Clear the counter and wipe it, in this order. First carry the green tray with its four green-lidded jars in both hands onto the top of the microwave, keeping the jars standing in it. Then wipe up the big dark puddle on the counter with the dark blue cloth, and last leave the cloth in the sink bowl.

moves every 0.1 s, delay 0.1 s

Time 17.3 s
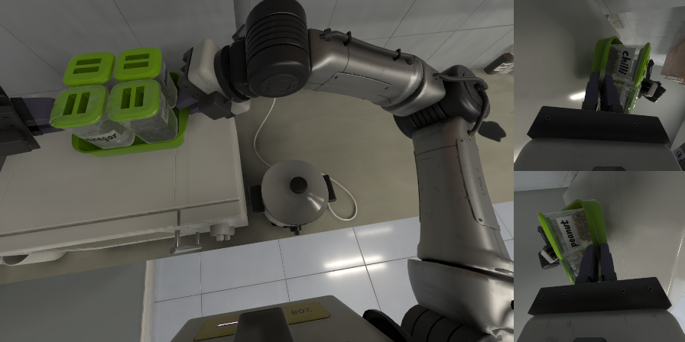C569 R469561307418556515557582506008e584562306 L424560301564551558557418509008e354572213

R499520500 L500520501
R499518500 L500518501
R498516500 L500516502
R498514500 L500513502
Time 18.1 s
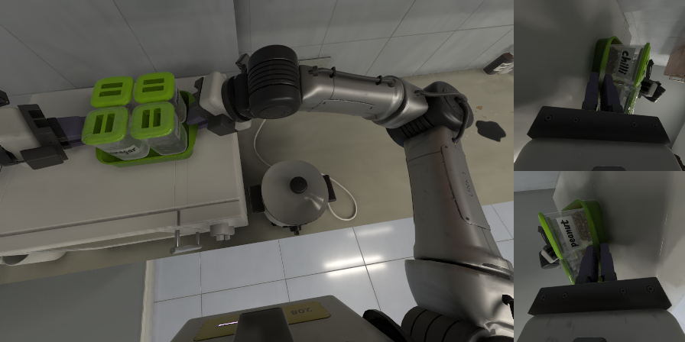C569 R469570307418555514557582506008e585569306 L424570301564550558556418510008e354573208

R498501500500499499500
hold
hold
R499502500500500500516 L500502502500500501516
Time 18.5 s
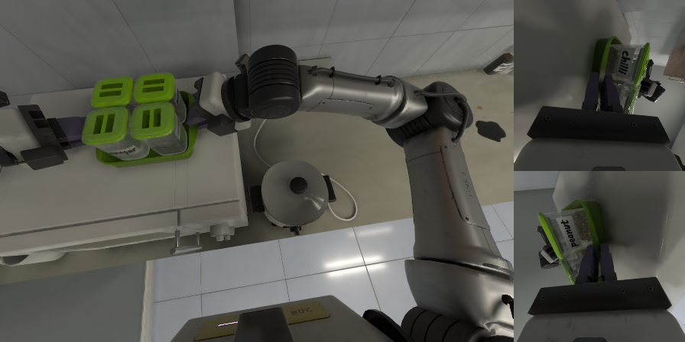C569 R469570307418556514557582506008e585569306 L424570301564550558556418510008e354573208

hold
hold
hold
R498501500
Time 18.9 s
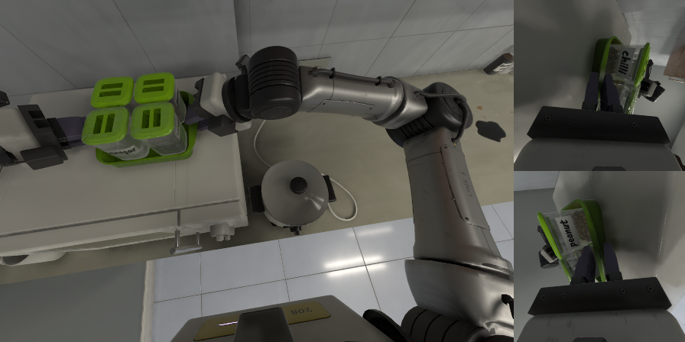C569 R469571307418555514557582506024e585569306 L424570301564551558556418510014e354573208

hold
hold
hold
R502499500 L499499500
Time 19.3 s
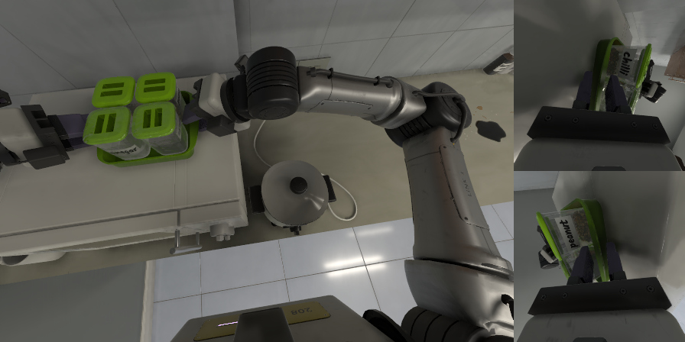C569 R469571307418556514557582506024e585569306 L424570301563551558557418510024e354573209

R511493499 L496497497
R523487497 L492494493
R536486495500499499500 L489490488
R545489493500499497507e541488487 L488487486
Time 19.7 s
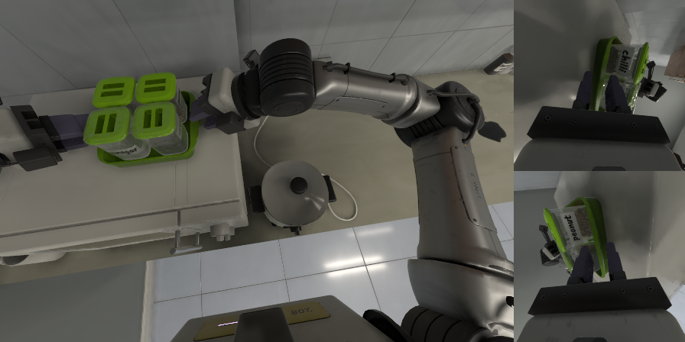C569 R480566305418556514557582507024e592567304 L421567298563551558557418510024e353570205

R552497493500498491500 L488484485
R555505493499497486518 L490483485
R556509494499496483500 L493481485
R556510494499495482525 L496480485500500500510
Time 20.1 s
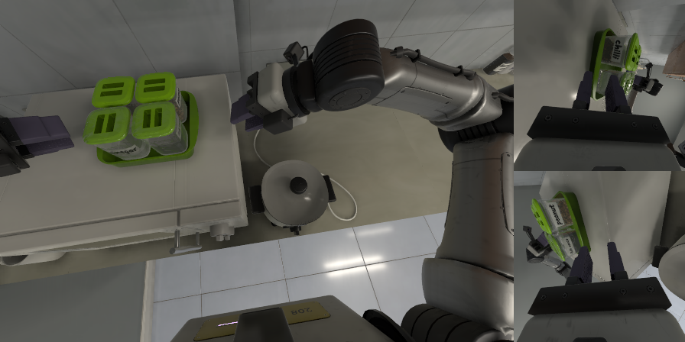C569 R502568303430571510571569509041e609563296 L417560292563551558557418510024e353565197

R557511493499495482500 L500479485
R557511493499495482518 L503479485500500500523
R557511493499496481500 L505480484
R557510494499496481513 L507481484500500500527
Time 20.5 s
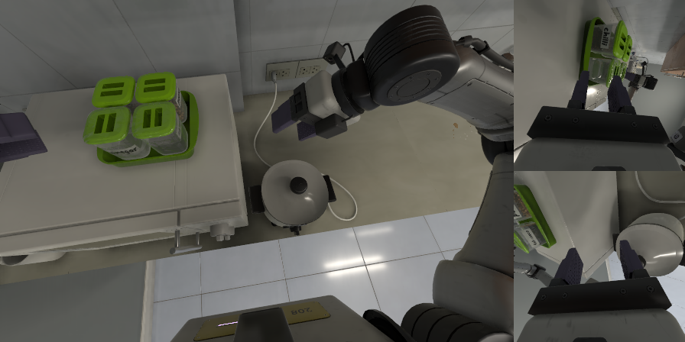C569 R522571300446584506584553513063e623560287 L418552286563551559557418510042e353561193

R557510494499496482500 L509483483
R558510494499495482513e528495472 L511484482500501499521
R558510494499495482500e525495472 L512486482
R558509494499496481511 L513487482500500500516
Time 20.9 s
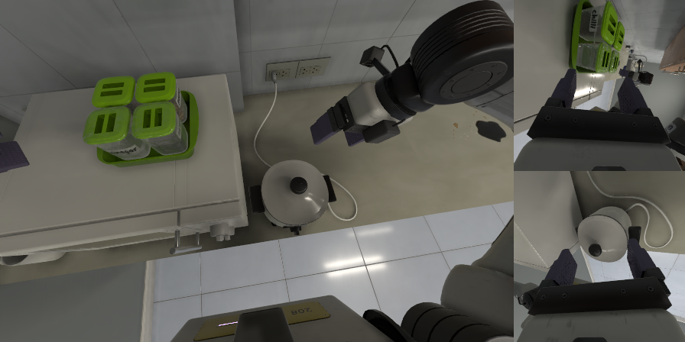C569 R548576297471596502594528519089e634559276 L423545278564550558556418509076e354560190

R557509494499496481500 L512488482
R557509494499496482500 L513488481500500500514
R553509495499496483500 L512489483
R547507495499496485500 L511490485
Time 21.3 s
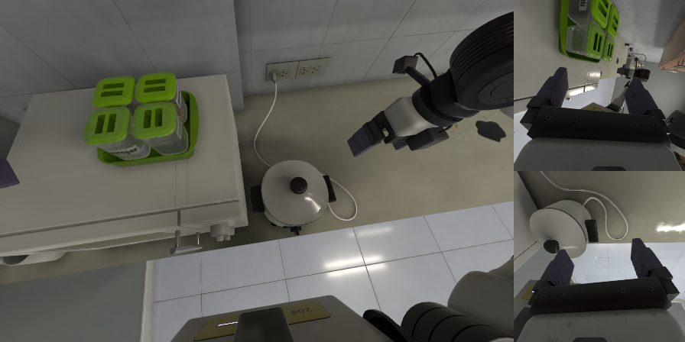C569 R568579295492600501597508523093e643560264 L427541271563551559557418510094e354558189

R529504497 L506494492
R511502499500499496500 L502497497
L500500500
hold
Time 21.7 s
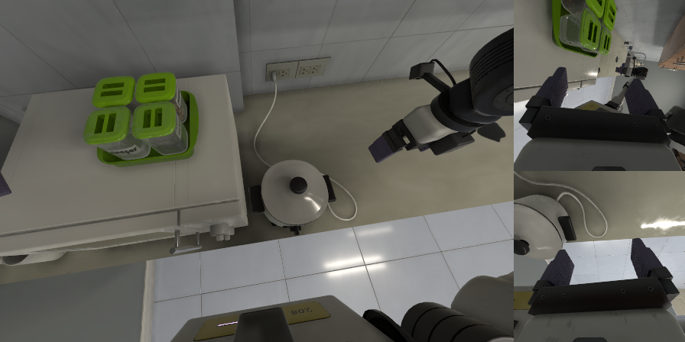C569 R575580294500600500597500526093e645560260 L429539269563550559556418509094e354558189

hold
R501500500
hold
R501501500
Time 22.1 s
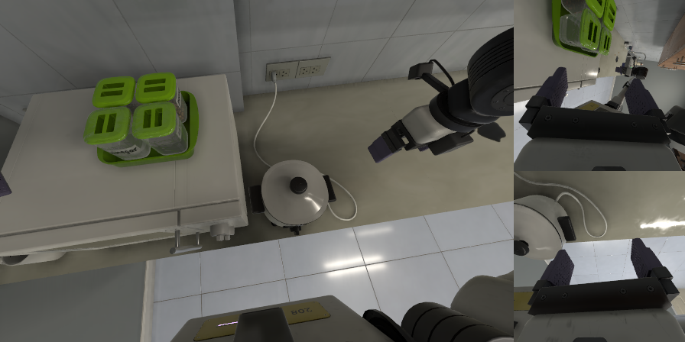C569 R575580294500600500597500525093e645560260 L429539269564550558556418509094e354558189

hold
hold
hold
hold
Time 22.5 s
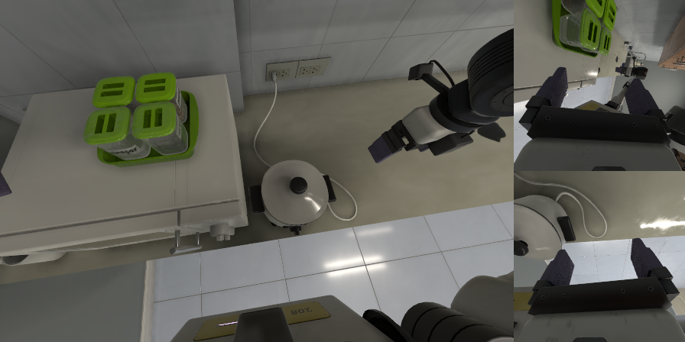C569 R576580294500600500597500525093e645560260 L429539269564550558556418509094e354558189

B500497500
B500493500
B500489500
B500484500
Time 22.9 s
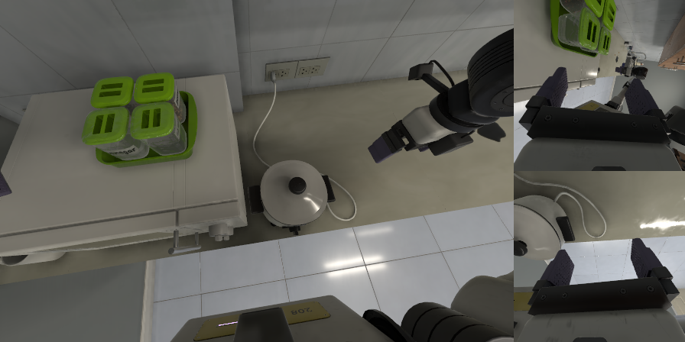C569 R576580294500600500597500525093e645560260 L429539269564551558557418509094e354558189

B500479500
B500474500
B500470500
L501500500 B500466500
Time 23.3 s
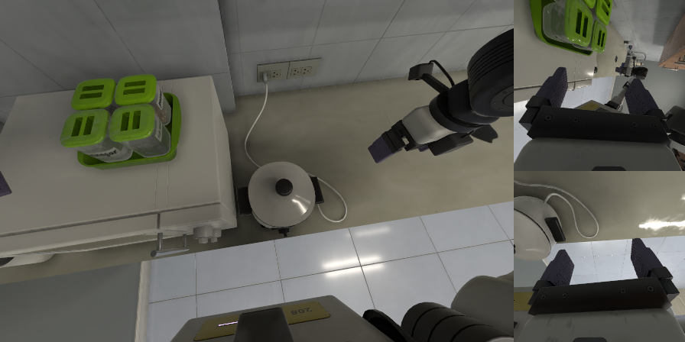C569 R576580294500600500597500525093e645560260 L429539269563551558557418509094e354558189

B501462500
B501457500
R501499501 B500453500
B500449501
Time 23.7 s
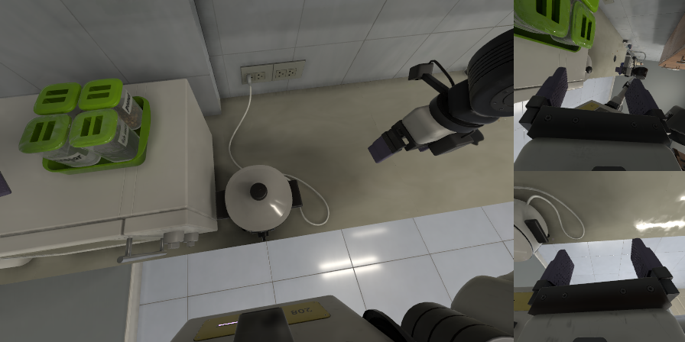C569 R576580294500600500597500525093e645560260 L429539269563551558557418509094e354559189

B501446501
B501442500
B500439500
B500436500
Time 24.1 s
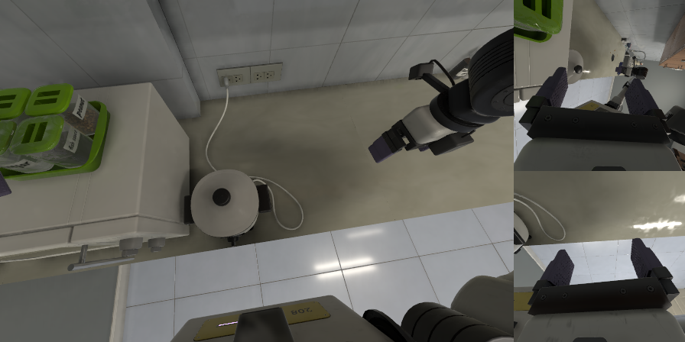C569 R576580294500600500597500525093e645560260 L429539269563551558557418509094e354559189

B501433500
B501431500
B500428501
B500426501
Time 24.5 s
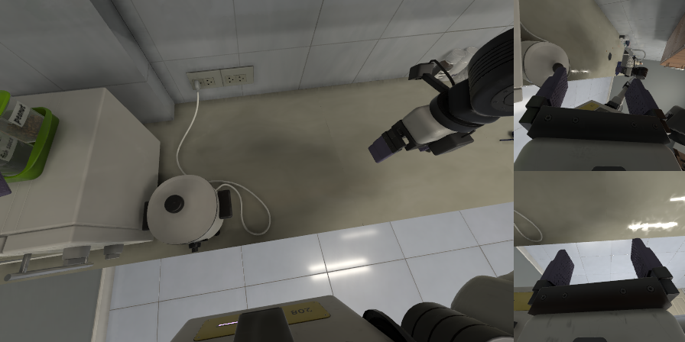C569 R576580294500600500597500525093e645560260 L429539269563551558557418509094e354559189

B501425500
B501423500
B500422500
B500421500
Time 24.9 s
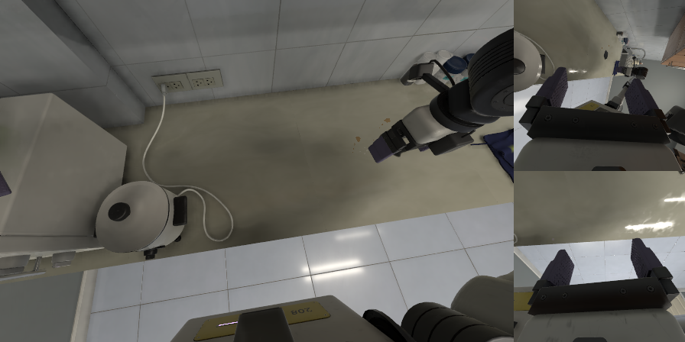C569 R576580294500600500597500525093e641560260 L429539269563551558557418509094e350558188

B501420500
B501420501
B500420501
B500420500
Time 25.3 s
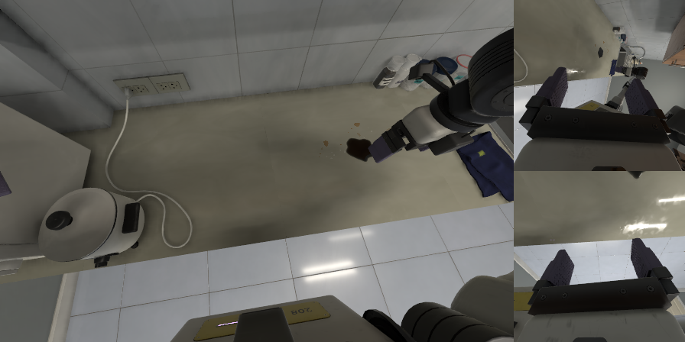C569 R576580294500600500597500525093e645560260 L429539269563550558557418509094e354559189

B501421500
B501421500
B500422500
B500424500
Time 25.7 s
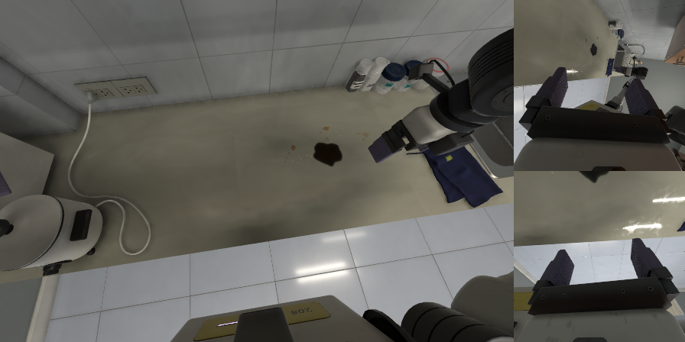C569 R576580294500600500597500525093e645560260 L429539269563550559557418509094e354559189

B501425501
B501428501
B500430500
B500432500
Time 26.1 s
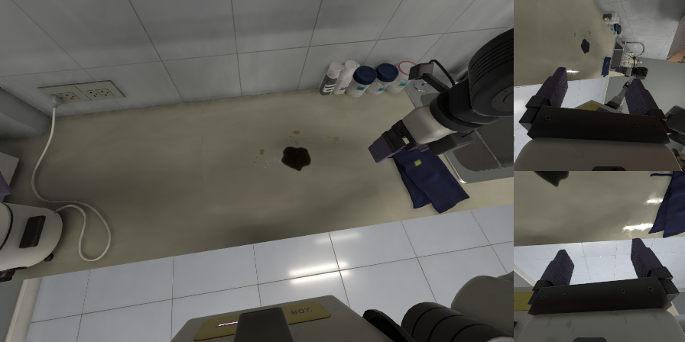C569 R576580294500600500597500525093e645560260 L429539269563550559557418509094e354559189

B500435500
B500438500
B500441500
B500444501
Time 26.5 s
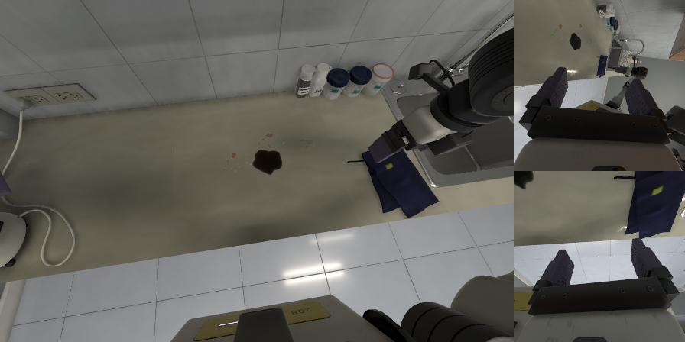C569 R576580294500600500597500525093e645560260 L429539269563551558557418509094e354558189

B500448501
B501452500
B500456500
B500460500
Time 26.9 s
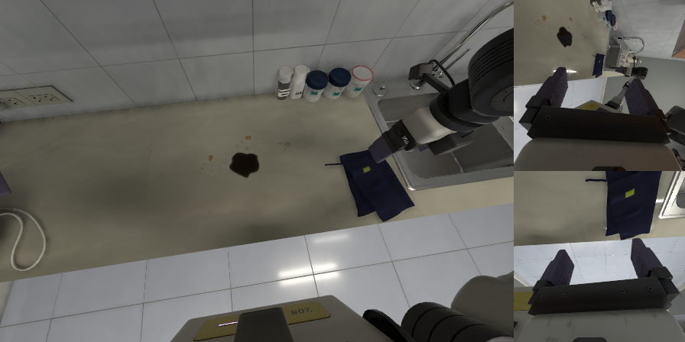C569 R576580294500600500597500525093e643560260 L429539269563550559556418509094e352559189

B500464500
B500468500
B500473500
B500478500
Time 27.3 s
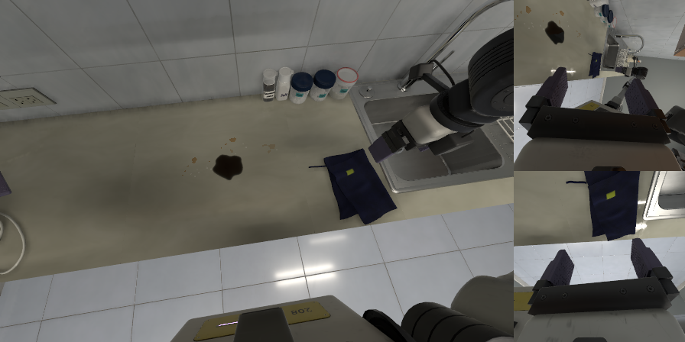C569 R576580294500600500597500525093e644560260 L429539269564550558556418509094e353558189

B500483500
B500487500
B500492500
hold
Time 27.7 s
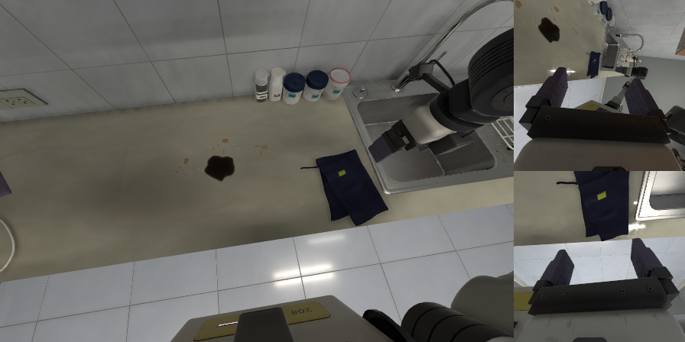C569 R576580294500600500597500525093e645560260 L429539269564550558556418509094e354558189

hold
hold
R502514500
R505529500
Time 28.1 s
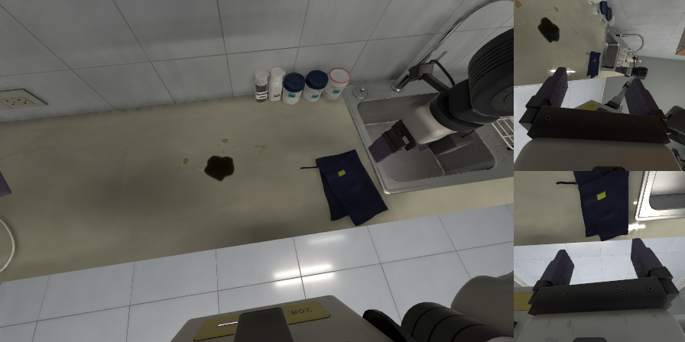C569 R576584294500600500597500525093e646561260 L429539269564550558556418509094e354558189

R507543499
R508550499
R508554499500501500500
R508555499
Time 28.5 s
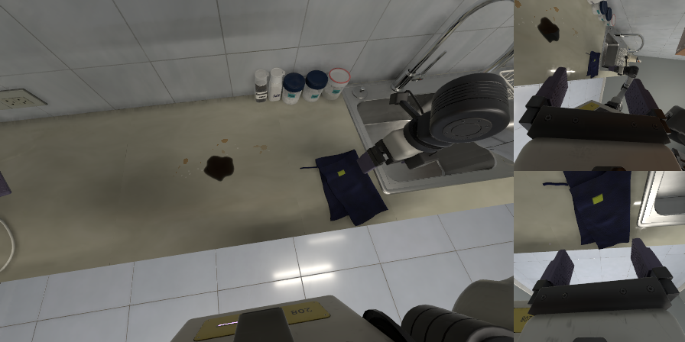C569 R579601294500600500597500525093e649566253 L429539269564551558556418509094e354558189

R507555499
R506555499
R504553499
R502549500
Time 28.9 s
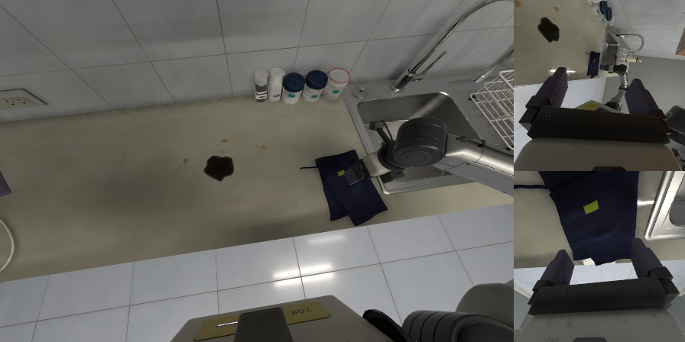C569 R581627294500600500597500524093e650571250 L429539269563551558556418509094e354558189

R501541500
R500531500
R500517500
hold
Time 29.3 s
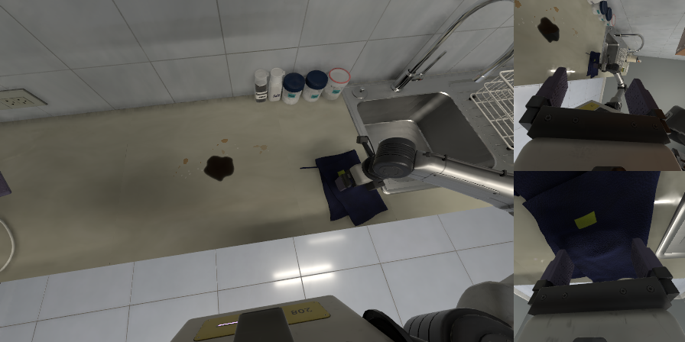C569 R581638294500600500597500525093e649575251 L429539269564551558556418509094e354558189

hold
hold
hold
hold
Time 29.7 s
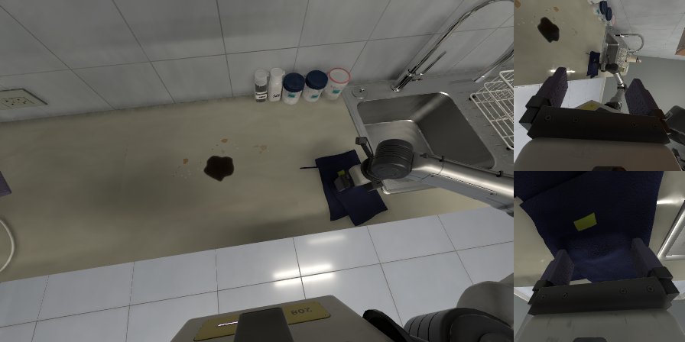C569 R581637294500600500597500525093e649575251 L429539269564550558556418509094e354558189

R499500500
hold
hold
hold
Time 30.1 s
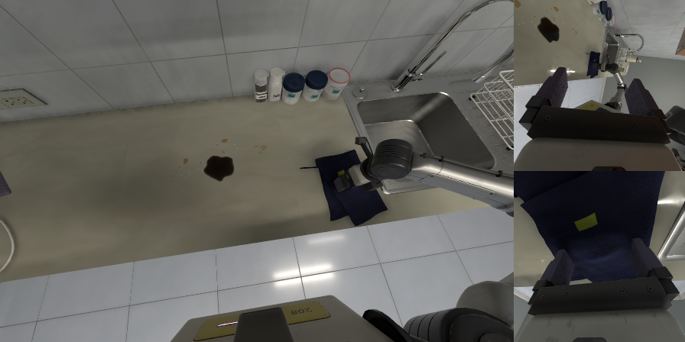C569 R581637294500600500597500525093e649575251 L429539269564550558556418509094e354558189

R500504500
R500512500
R500517500
R500516500
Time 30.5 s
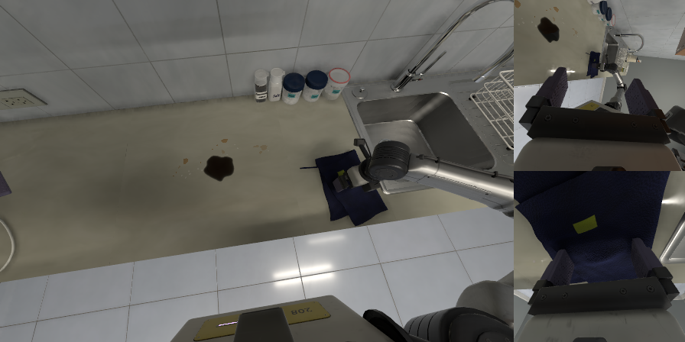C569 R581642294500600500597500524093e649577252 L429539269563551558556418509094e354558189

R500511500
R500507500
R500505500
R500503500
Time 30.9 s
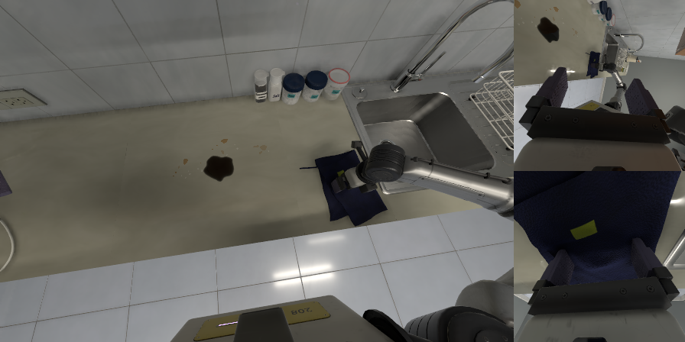C569 R581643294500600500597500525093e649577252 L429540269564550558556418509094e354558189

hold
hold
R500503500500500500490
R500503500500500500490
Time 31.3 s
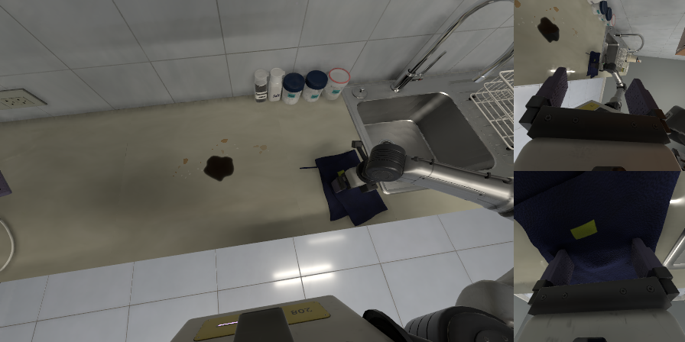C569 R581643294500600500597500525093e649577252 L429539269564550558556418509094e354558189

R500503500500500500490
R499503499500500500490
R499503499500500500490
R499503499500500500490
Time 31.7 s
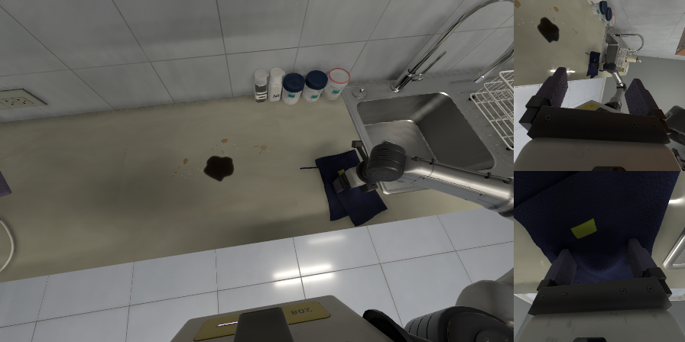C569 R581643294500600500597500524084e649577252 L429539269564550558556418509094e354558189

R499503499500500500490
hold
R500503499500500500490
R500503499500500500490
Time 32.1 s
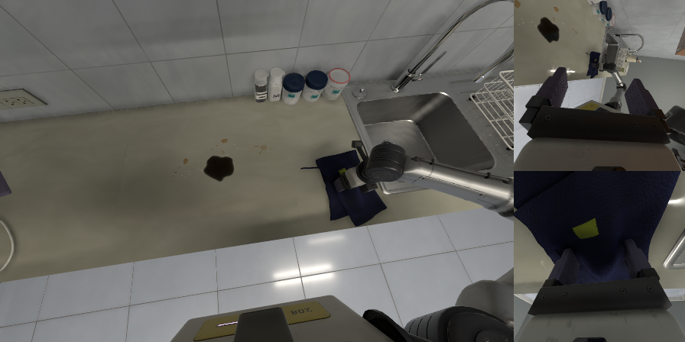C569 R581643294500600500597500524065e649577252 L429539269564550558556418509094e354558189

R500503499499500500490
R500503499499500500490
R500503499500500500490
R499503499500500500490
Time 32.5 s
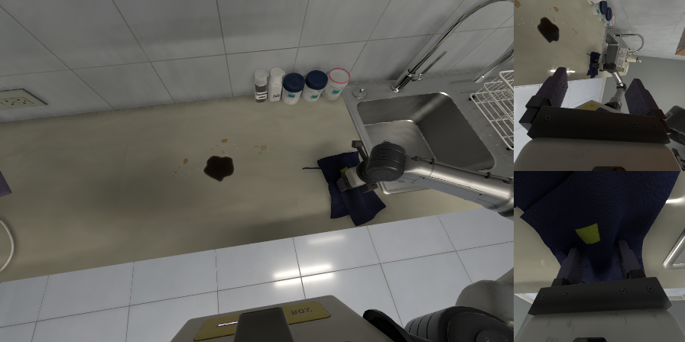C569 R581643294500600500597500524048e649577252 L429539269564550558556418509094e354558189

R499503499500500500490
R499502499500500500490
R500503499500500500490
R500503499500500500490
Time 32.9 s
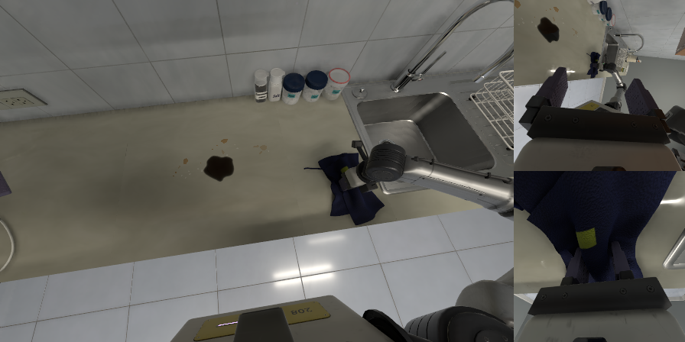C569 R581643294500600500597500524030e649577252 L429539269564550558556418509094e354558189

R500503499500500500490
R500503499500500500490
R500503499500500500490
R499503499499500500490
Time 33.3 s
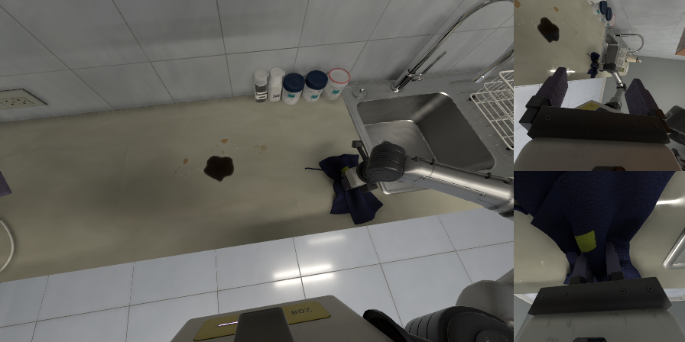C569 R581643294500600500597500524016e649577251 L429539269564550558556418509094e354558189

R499503499499500500491
R499503499500500500492
R500503499500500500493
R500503499500500500493
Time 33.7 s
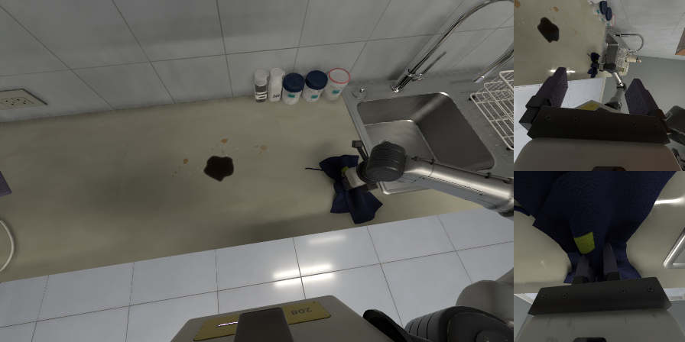C569 R581643294500600500597500524015e649577252 L429539269564550558556418509094e354558189

R500503499500500500493
hold
hold
hold
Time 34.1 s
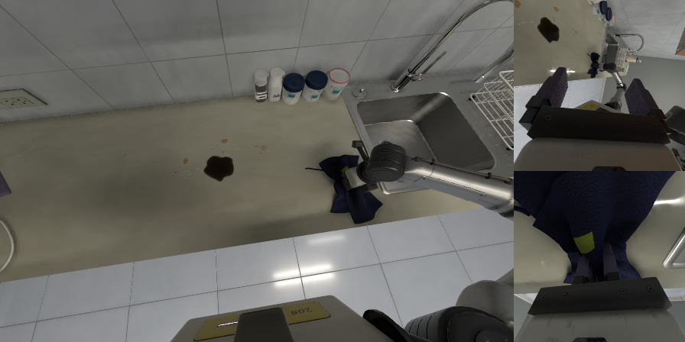C569 R581643294500600500597500524014e649577251 L429539269564550558556418509094e354558189

hold
R493490501
R484480503
R470476507500501500500
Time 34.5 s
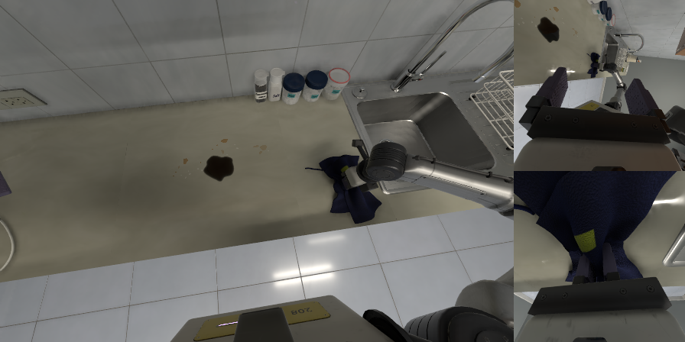C569 R578639294500600500597500524013e648577254 L429539269564551558556418510094e354558189

R460479511500502500500
R452486513500504500500
R449494513500505500500
R447499513500505500500e460513547
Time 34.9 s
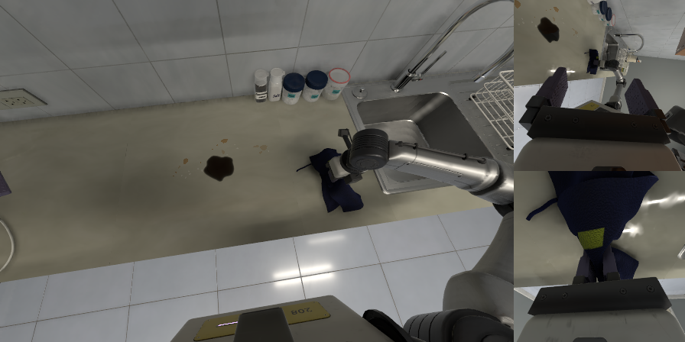C569 R560633299500600500598500519013e637582270 L429539269563550558556418509094e354559189

R447499513500505500500e457512544
R447499513500505500500e455512540
R447500513500505500500e453512536
R447500513500505500500
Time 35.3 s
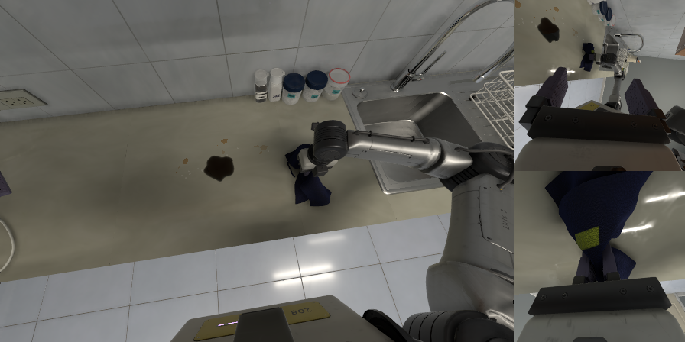C569 R539633304500600500599500512013e618587287 L429540269563551558557418509094e354558189

R447500513500506500500
R448499513500506500500
R448500513500505501500
R448504513500504501500
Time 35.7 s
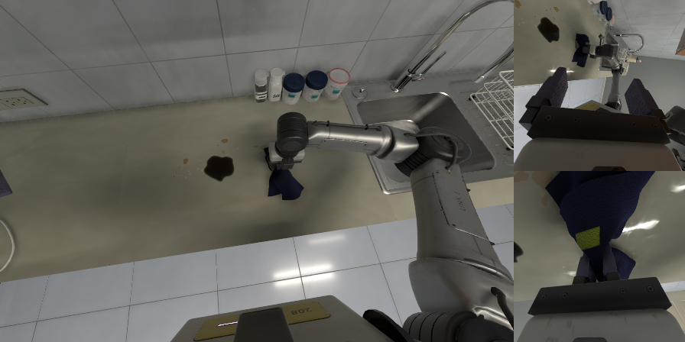C569 R517633310500600499600500505013e598591298 L429540269563551558557418509094e354558189

R449508512501503500500
R454515511501502500500e454505511
R461520510
R471520508
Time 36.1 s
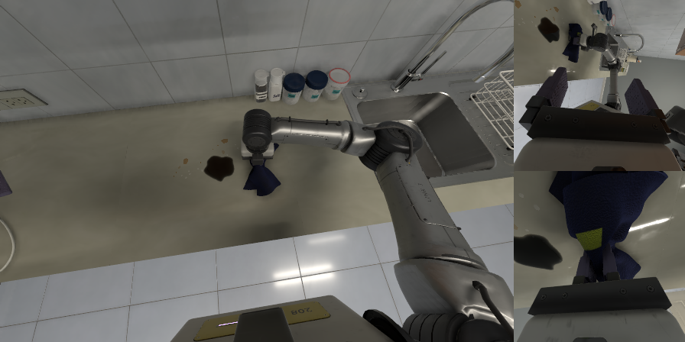C569 R498638314501600499600499502013e579593303 L429539269563551558557418509094e354558189

R479517505
R489511503
hold
hold
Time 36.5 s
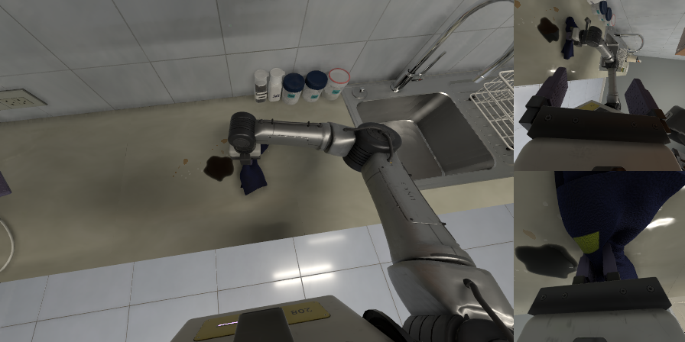C569 R492641316501600500600499502014e572595303 L429539269564550558556418509094e354558189

hold
hold
hold
hold
